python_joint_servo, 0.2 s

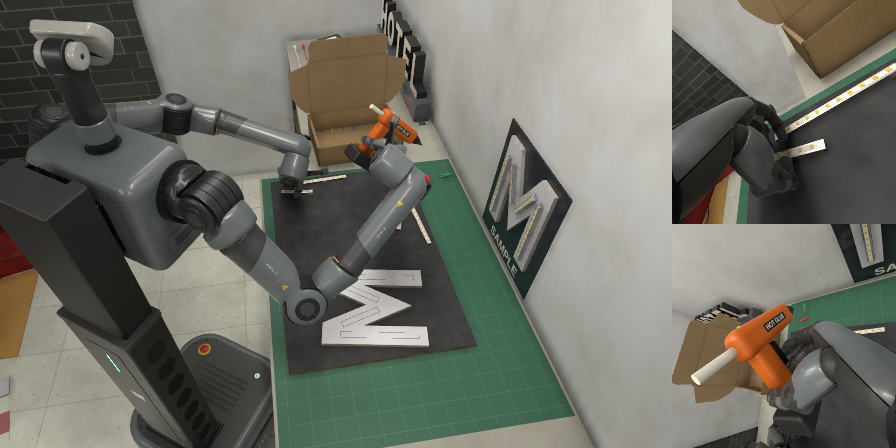R joints -2 35 42 110 -106 83 -107, 502 -382 321, 48 84 -25, 64 -54 -55, 40, tips 17 19 124, 27 86 125, 6 65 125, -15 70 121. L joints 77 0 -86 55 -135 92 -59, 531 -107 22, 6 3 -100, -70 -71 -6, 12, tips 18 -27 107, 26 -66 109, 6 -44 75, -13 -40 67. Torso joints 700. Base. Camera -400 -739 1057, 60 32 -73, 45 -89 -1
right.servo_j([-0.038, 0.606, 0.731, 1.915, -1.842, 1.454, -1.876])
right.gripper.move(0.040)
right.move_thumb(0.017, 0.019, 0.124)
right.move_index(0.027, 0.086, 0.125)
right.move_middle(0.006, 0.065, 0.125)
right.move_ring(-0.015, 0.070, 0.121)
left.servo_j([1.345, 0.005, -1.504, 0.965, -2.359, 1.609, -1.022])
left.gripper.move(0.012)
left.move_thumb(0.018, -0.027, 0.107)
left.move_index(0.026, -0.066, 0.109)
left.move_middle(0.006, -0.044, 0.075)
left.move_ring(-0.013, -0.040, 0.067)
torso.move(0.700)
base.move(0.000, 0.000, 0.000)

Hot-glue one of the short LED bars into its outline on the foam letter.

right.servo_j([-0.038, 0.606, 0.731, 1.918, -1.841, 1.452, -1.876])
right.gripper.move(0.025)
right.move_thumb(0.017, 0.025, 0.122)
right.move_index(0.027, 0.081, 0.125)
right.move_middle(0.006, 0.062, 0.124)
left.servo_j([1.324, -0.016, -1.521, 0.933, -2.371, 1.585, -1.015])
left.gripper.move(0.005)
left.move_thumb(0.018, -0.031, 0.108)
left.move_index(0.026, -0.061, 0.109)
